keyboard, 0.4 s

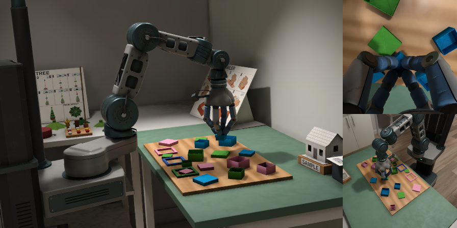R 157 435 1693, 1 100 -1, 39 0 92, 16, tips 0 -17 157, 17 0 157, 0 18 157, -18 0 157. Base. Camera 535, -1 21 98, 100 6 0

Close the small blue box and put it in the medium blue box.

> a52 f9 w65 e5 x15
